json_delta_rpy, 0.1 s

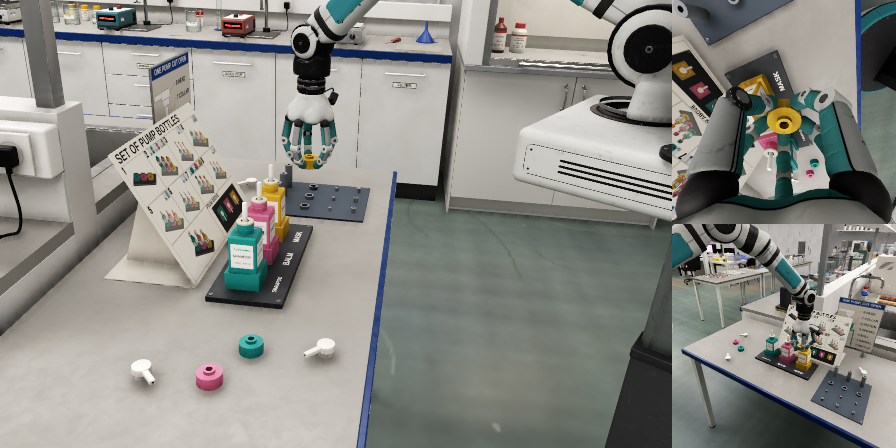R 690 61 191, 0 1 -100, -72 69 0, 35, tips 0 -25 146, 25 -8 146, 15 21 146, -15 20 146, -24 -8 146. Base. Camera -166 1035 633, 56 -71 -42, -77 -63 4

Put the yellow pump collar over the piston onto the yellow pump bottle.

{"arm": {"position": {"x": 13.3, "y": 10.9, "z": 15.3}, "rotation": {"roll": -0.1, "pitch": 0.0, "yaw": 8.0}, "grip": 0.13}}
